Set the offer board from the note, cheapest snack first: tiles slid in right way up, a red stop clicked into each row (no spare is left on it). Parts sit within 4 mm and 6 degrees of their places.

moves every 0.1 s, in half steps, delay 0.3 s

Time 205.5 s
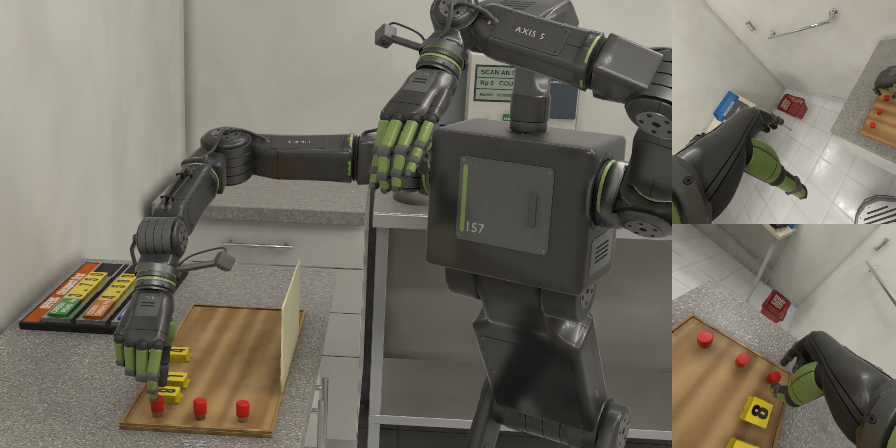C516 R439655570502600500492501400017t515524624i516570626m506543574r490540566l478539560e454586665 L524567554500600500554500584096t515512623i521394624m504394625r487393622l472396602e606537544

R504508501500498500500
R505518503
R502518502500498502500
R502514502t500506500i500495500
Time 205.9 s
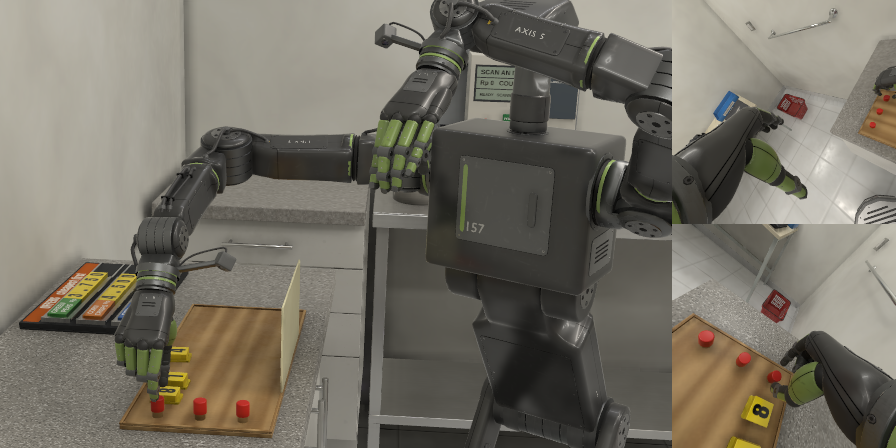C516 R440655570502600500492501400017t515524624i516570626m506543574r490540566l478539560e454586666 L524567554500600500554500584096t515512623i521394624m504394625r487393622l472396602e606537544

R504508501
R504502501t500505500i500494500
Rt500504500i500494500
Rt500504500i500494500
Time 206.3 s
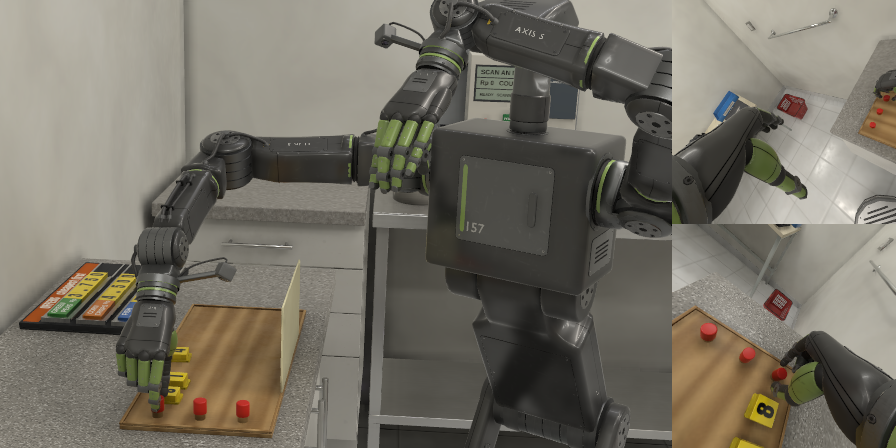C516 R440659570501600501494501400013t515527624i516567626m506543574r490540566l478539560e454587665 L524567554500600500554500584096t515512623i521394624m504394625r487393622l472396602e606537544

R502492500t500504500i500499500
R502484502t500501500i500496499
R502476502t500505498i501492497m500500499r500500499l501500499
R502470502t501510497i502487496m500500497r500500497l501500497e498486500
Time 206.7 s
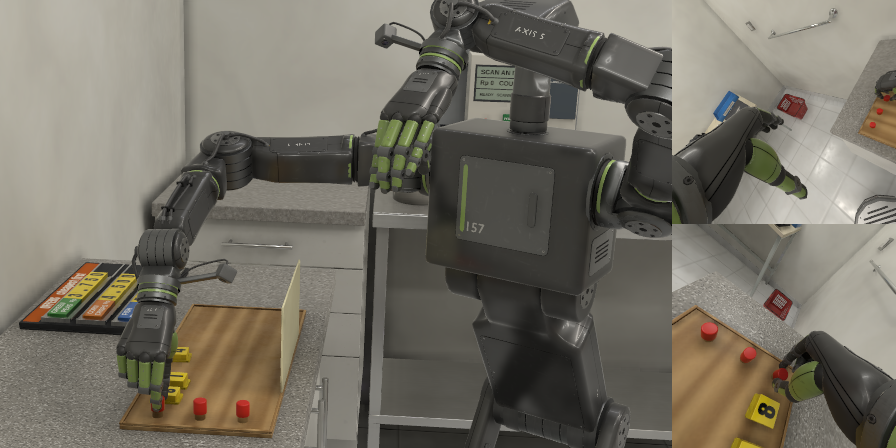C516 R440660570501600501494501400006t515531625i515563626m506543574r490540566l478539560e454588665 L524567554500600500554500584096t515512623i521394624m504394625r487393622l472396602e606537544

R502466502500502500500t501512496i502488496
R499466508m500500497r500500497l501500497
R493474528502508500500t501512496m500500497r500500497l501500497
R484482549500516500500m500500497
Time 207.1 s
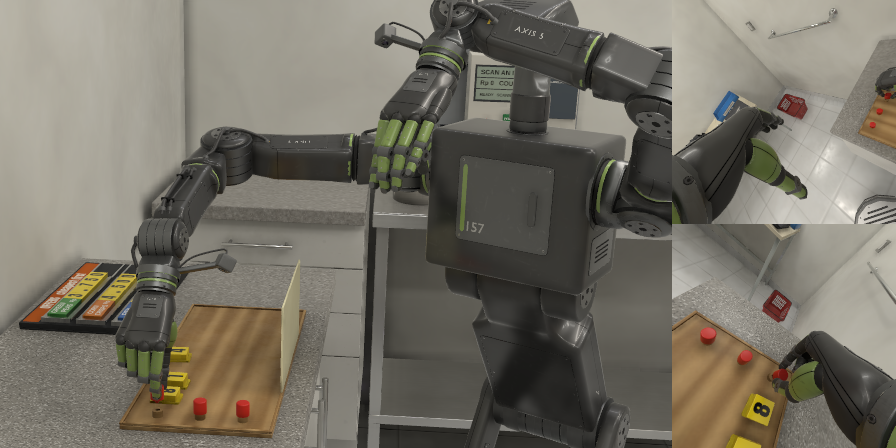C516 R440655571501600501493501400005t515531624i516560625m507543573r490540564l479539558e454586666 L524567554500600500554500584096t515512623i521394624m504394625r487393622l472396602e606537544

R475490575500522500500m500500497r500500497l500500498
R464494598500528500500
R460496610500532500500m500500497r500501497l500500498
R461498614500534500500
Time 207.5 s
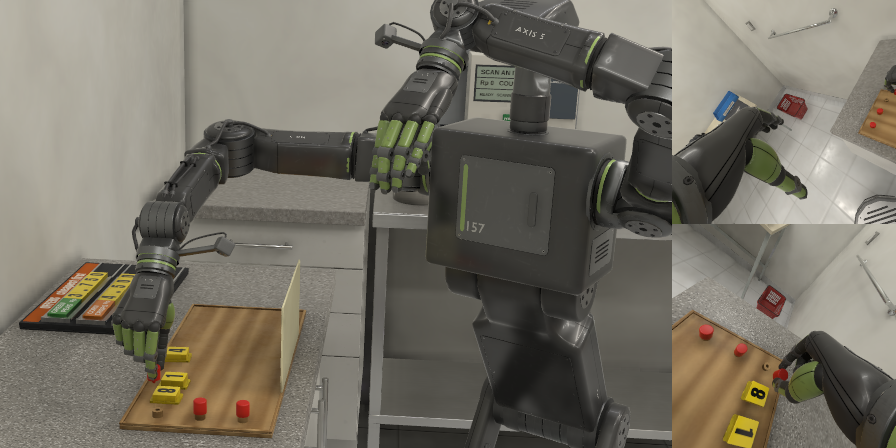C516 R437650576501600501487501401005t515532624i516560625m507544569r490540561l479539555e454584672 L524567554500600500554500584096t515512623i521394624m504394625r487393622l472396602e606537544

R459496615500534500500m500500497r500501498l500501498
R459498615502534500500
R459498615502534500500m500501498r500501498
R459496613500536500500e544512567
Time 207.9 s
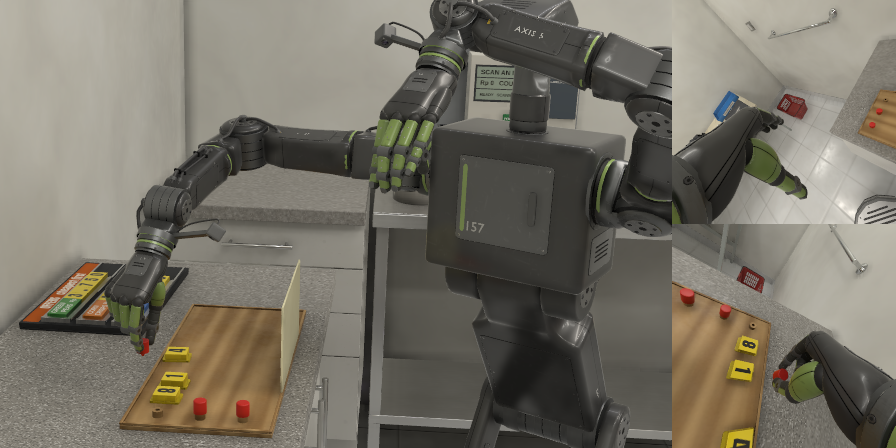C516 R428650599501600500464500407005t515532624i516560625m507544566r490541558l479539553e459585693 L524567554500600500554500584096t515512623i521394624m504394625r487393622l472396602e606537544

R459496613500536500500m500501498r499501499l500501499e547516561
R457498615502534500500
R457496615500534500500
R457498617502534500500
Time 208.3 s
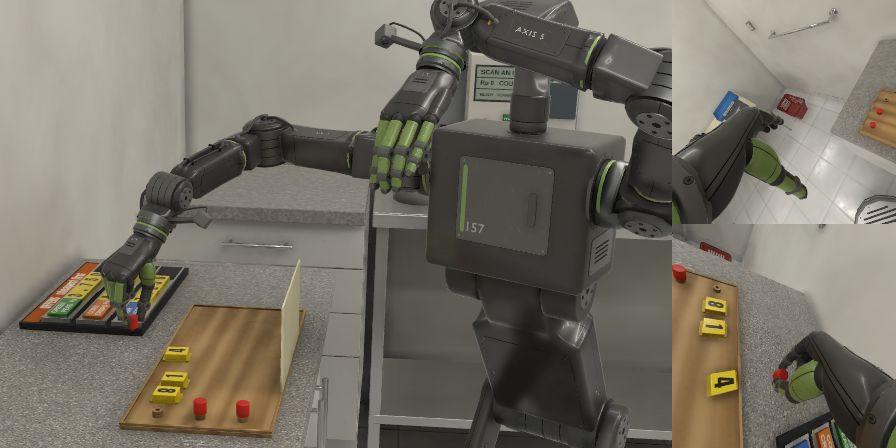C516 R417649628502600500437501422006t515532624i516560625m507545564r490542556l478540552e468587710 L524568554500600500554500584096t515512623i521394624m504394625r487393622l472396602e606538544

R457498615502534502500e536510534
R459498615500534502500e533514529
R459496615500534500500
R459496615500534500500
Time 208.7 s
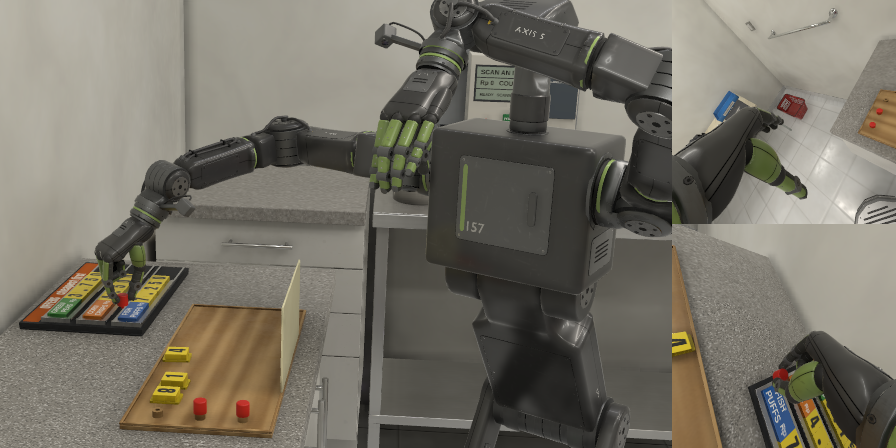C516 R408649650502600500421501438006t515532624i516560625m507545562r490542556l478541551e477590721 L524567554500600500554500584096t515512623i521394624m504394625r487393622l472396602e606538544

R459498615502536500500
R457496615502536502500
R457496615500534502500e500506500
R459498615500534500500e495508495
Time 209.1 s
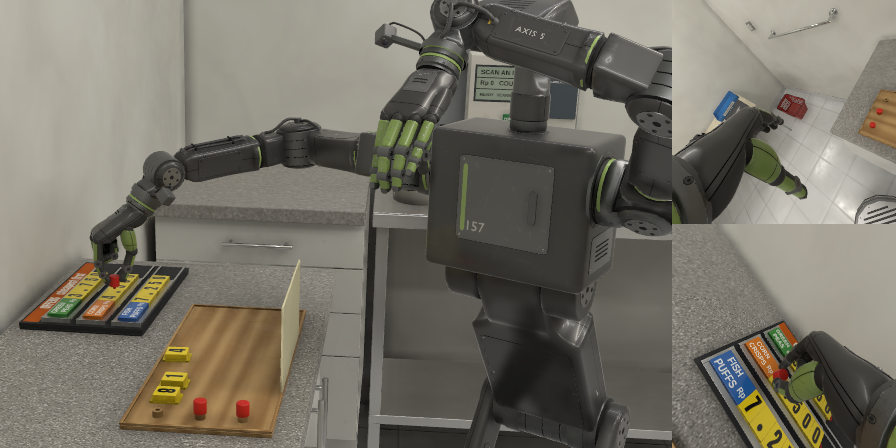C516 R397649679501600499407501464006t515532624i516560625m507545562r490542556l478541551e484591726 L524567554500600500554500584096t515512623i521394624m504394625r487393622l472396602e606537544

R460502608502534500500
R463506600502530502500
R471510578500524502500
R481514554500516502500
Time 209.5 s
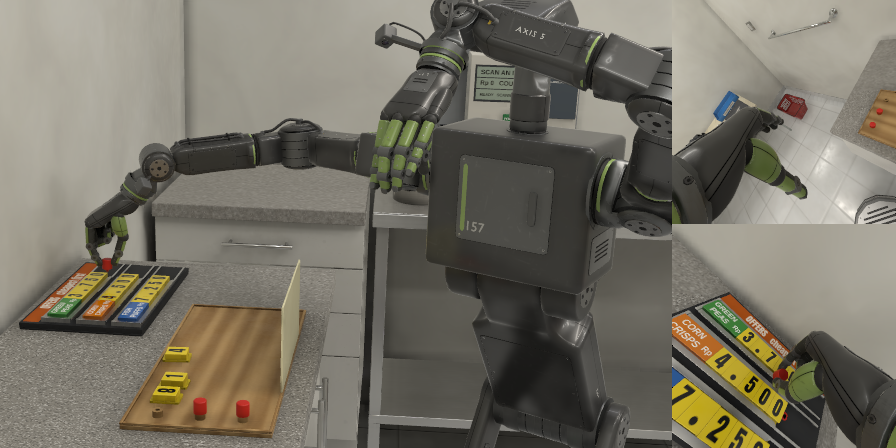C516 R387649705501600499400501491006t515532624i516560625m507545562r490542556l478541551e484592727 L524567554500600500554500584096t515512623i521394624m504394625r487393622l472396602e606538544

R491514528502510502500
R498512511
R502508502
R504504497
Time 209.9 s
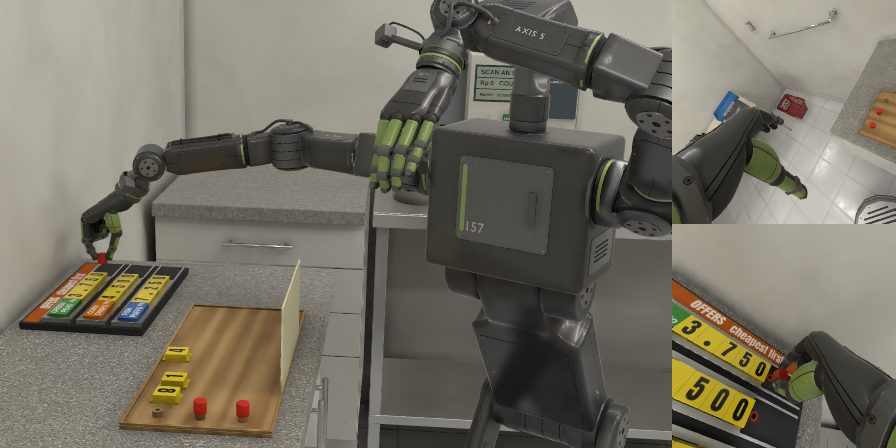C516 R381652720501600499400501506006t515532624i516560625m507545562r490542556l478541551e480592723 L524567554500600500554500584096t515512623i521394624m504394625r487393622l472396602e606538544

R504502497
hold
hold
hold
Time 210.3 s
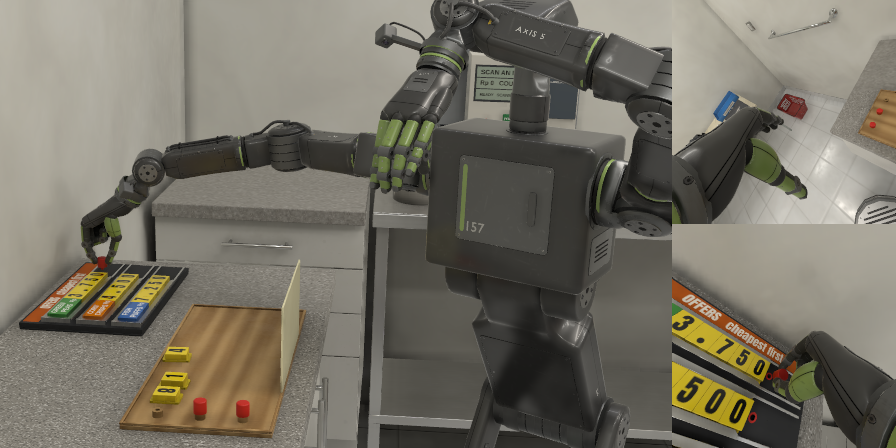C516 R380655721501600500400501508006t515532624i516560625m507545562r490542556l478541551e479592722 L524567554500600500554500584096t515512623i521394624m504394625r487393622l472396602e606538544

hold
hold
hold
R504496497
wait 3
R502504498
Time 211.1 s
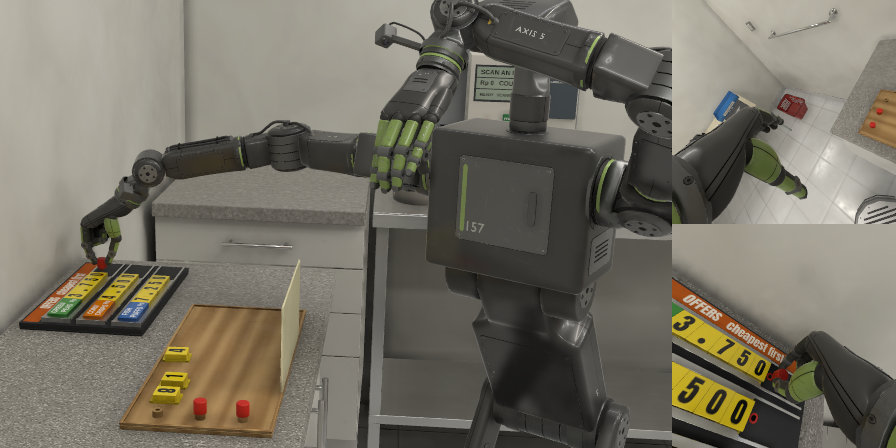C516 R380655721501600500400501508006t515532624i516560625m507545562r490542556l478541551e479592722 L524567554500600500554500584096t515512623i521394624m504394625r487393622l472396602e606538544

R502508498498500500500
R503506495
R503504493
R503502493
R503500495
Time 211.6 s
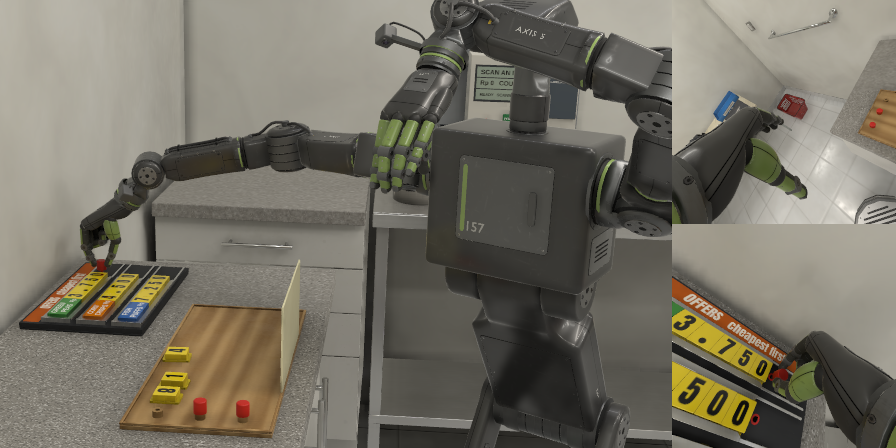C516 R380656721501600499400501508006t515532624i516560625m507545562r490542556l478541551e478592722 L524567554500600500554500584096t515512623i521394624m504394625r487393622l472396602e606538544

R504500499
R504502499
R504502499
R504502499
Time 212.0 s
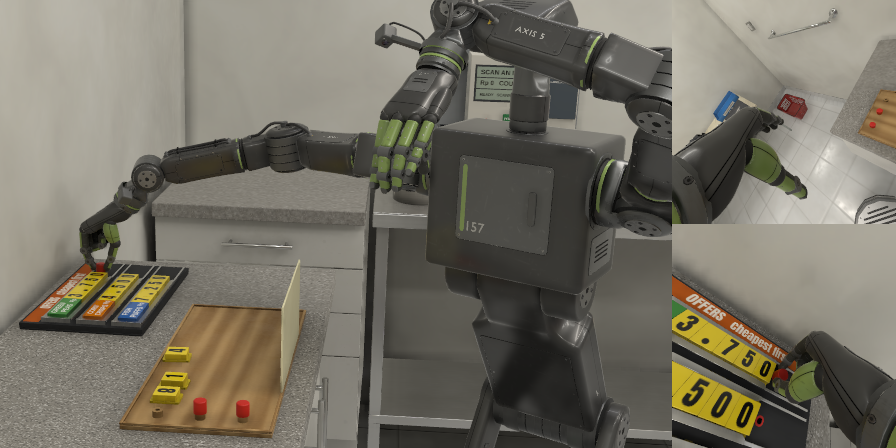C516 R380658720500600499400501508006t515532624i516560625m507545562r490542556l478541551e478592722 L524567554500600500554500584096t515512623i521394624m504394625r487393622l472396602e606538544

R504502499
hold
R502498500
hold
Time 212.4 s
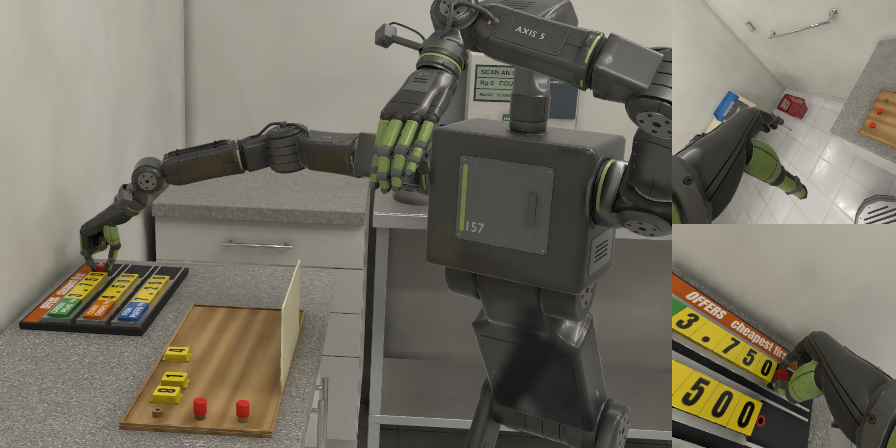C516 R380659720501600499400501508006t515532624i516560625m507545562r490542556l478541551e478592722 L524567554500600500554500584096t515512623i521394624m504394625r487393622l472396602e606538544

hold
hold
R504498499t502522492i503480492m500500502r500501501l500500501
R504500499t504534484i506468484
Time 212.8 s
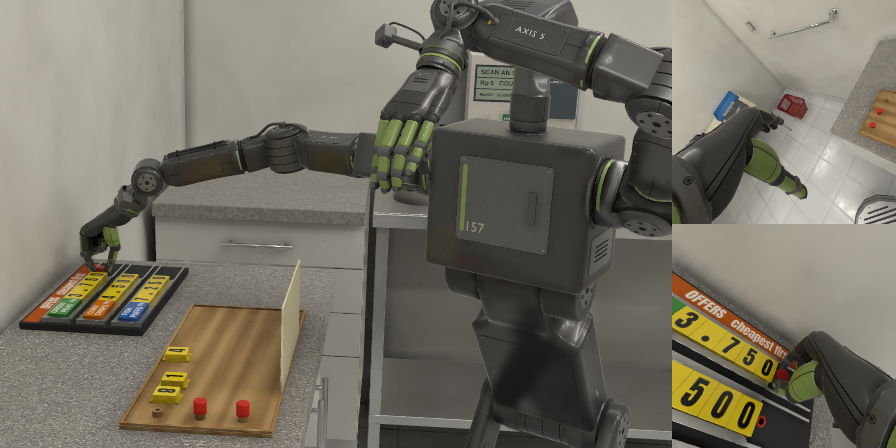C516 R380659720501600499400501508006t515532624i516560625m507545562r490542556l478541551e478592721 L524567554500600500554500584096t515512623i521394624m504394625r487393622l472396602e606538544

R504504499t505539480i508463479m500500501
R506510499r500500499l501500500
R506514499i508463479m500500499l501500499
R506520501
R507520503
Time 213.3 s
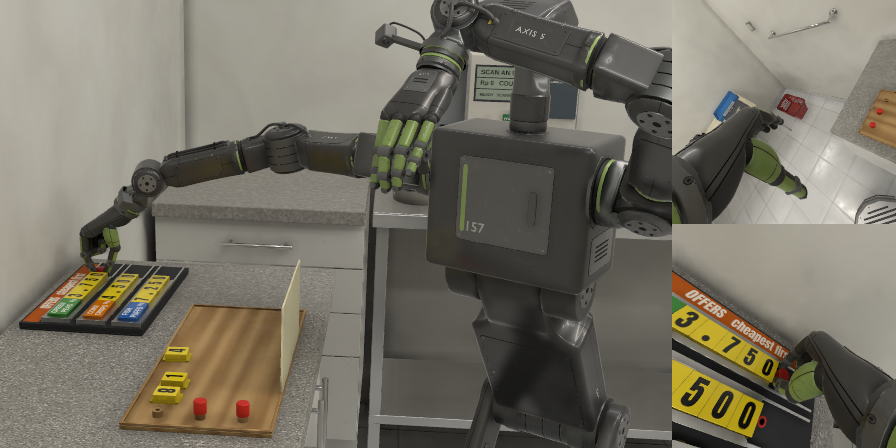C516 R380660720500600499400500508004t515533624i516560625m507545564r490543557l478541552e478592721 L524567554500600500554500584096t515512623i521394624m504394625r487393622l472396602e606538544

R505520503
R505520503
hold
hold
